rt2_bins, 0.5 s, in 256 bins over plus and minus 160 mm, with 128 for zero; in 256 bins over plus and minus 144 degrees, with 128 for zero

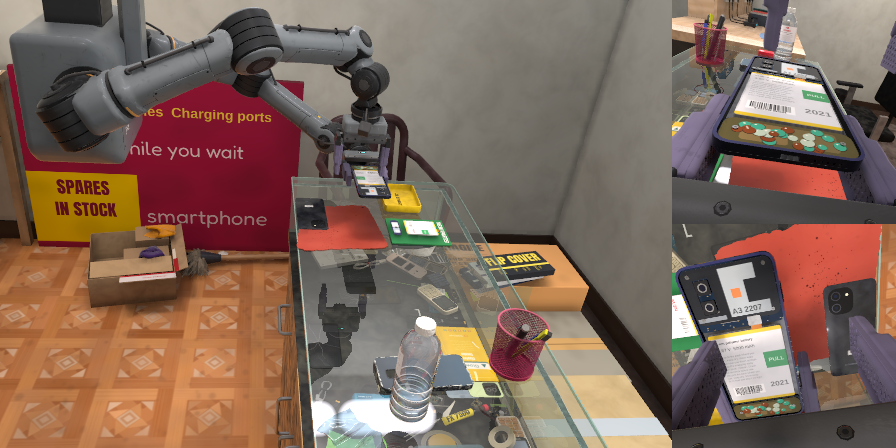R 600 -56 1135, 0 0 -100, -100 0 0, 94. L 633 -2 1081, 0 -100 0, -100 0 0, 79. Base. Camera 355 -1321 1723, 14 86 -50, 99 -11 9

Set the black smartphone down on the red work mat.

0 137 128 128 128 128 128 0 113 112 117 128 128 128 68 128 128 128
